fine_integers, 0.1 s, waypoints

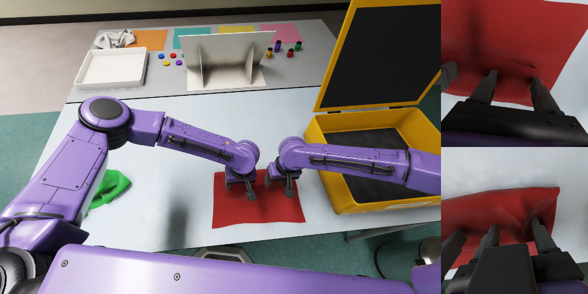R 414 -170 33, 0 0 -100, 19 -98 0, 62. L 390 -31 33, 0 0 -100, -19 98 0, 63. Base. Head 6 57. Camera 120 7 705, 54 5 -84, 10 -100 0
41427,-17040,3340,31234,2987,-76,6246,38978,-3052,3323,2975,-31244,19,6329,0,0,0,979,10009

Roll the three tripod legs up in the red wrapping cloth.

39651,-17596,3140,31247,2976,54,6246,37132,-3299,3114,2962,-31260,25,6329,0,0,-10,955,9981
